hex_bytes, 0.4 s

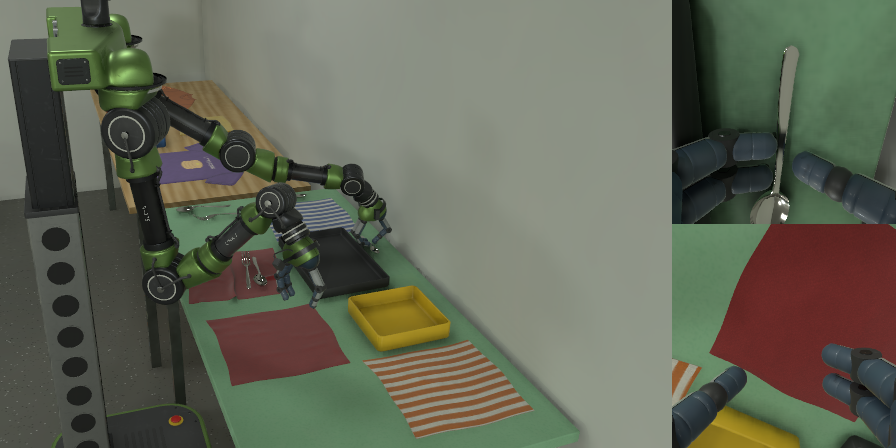R -56 861 1426, 0 100 0, -82 0 57, 53, tips 0 -35 145, 12 35 146, -12 35 146. L 138 1008 1998, 0 100 0, 94 0 34, 10, tips 0 14 130, 12 -13 131, -12 -14 131. Base. Camera 1014, 1 43 90, 100 -3 0

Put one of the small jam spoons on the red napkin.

800800800800800800954800800800800800800800800800800800800800800800FFF8007C4800800842801800840802800800800
